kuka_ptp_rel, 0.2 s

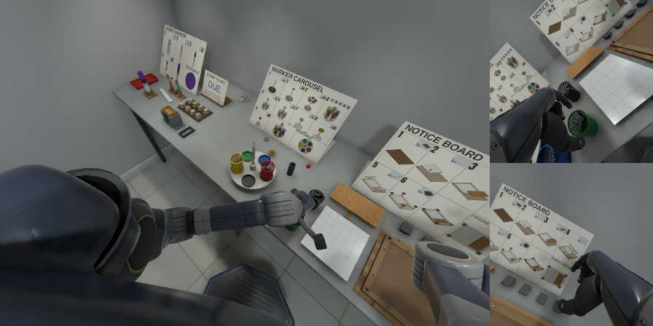R joints 32 54 53 84 5 -104 -53, 418 -580 223, 23 14 -96, 93 -33 17, 41, tips 15 8 124, 15 85 125, 6 44 74, -10 40 66, -21 39 60. L joints 22 22 -81 111 1 -83 37, 366 -49 94, 0 0 -100, -89 46 0, 41, tips 15 -8 125, 15 -85 125, 6 -43 74, -10 -40 66, -22 -39 60. Torso joints 608. Base. Camera 101 27 680, 55 23 -81, 39 -92 0

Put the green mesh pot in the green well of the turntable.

L: PTP_REL {A1 3.22, A2 -2.40, A3 -2.46, A4 -1.68, A5 -1.71, A6 3.10, A7 -1.28}
L: GRIP(40.7)
